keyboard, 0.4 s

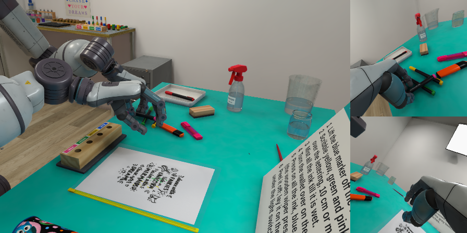R -53 329 654, 57 82 4, 82 -57 7, 30, tips 21 33 153, 34 83 155, 10 84 155. L -124 422 937, 10 99 -8, -65 1 -76, 17, tips 22 -39 153, 34 -77 154, 9 -77 155. Base. Camera 450, 2 43 90, 100 -4 0

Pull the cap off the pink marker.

L> f9
